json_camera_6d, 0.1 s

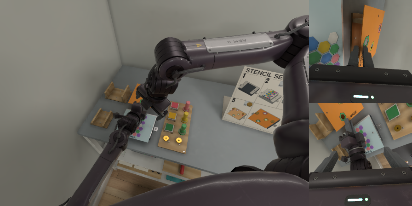R -24 16 570, -23 35 91, 68 72 -11, 110. L -65 19 779, 22 -36 91, 13 -91 -39, 10. Base. Head -18 52. Camera 1553, 0 -61 -79
{"right": {"position": [-0.024, 0.016, 0.570], "rotation": [0.694, -0.597, 0.403, 0.684, 0.721, -0.109], "gripper": 0.110}, "left": {"position": [-0.065, 0.019, 0.779], "rotation": [-0.966, -0.205, 0.154, 0.131, -0.910, -0.392], "gripper": 0.010}, "base": [0.000, 0.000, 0.000], "head": [-0.314, 0.909]}

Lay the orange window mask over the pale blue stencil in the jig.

{"right": {"position": [-0.024, 0.016, 0.570], "rotation": [0.694, -0.597, 0.402, 0.684, 0.721, -0.110], "gripper": 0.110}, "left": {"position": [-0.066, 0.019, 0.780], "rotation": [-0.966, -0.205, 0.154, 0.130, -0.910, -0.393], "gripper": 0.000}, "base": [0.000, 0.000, 0.000], "head": [-0.313, 0.909]}
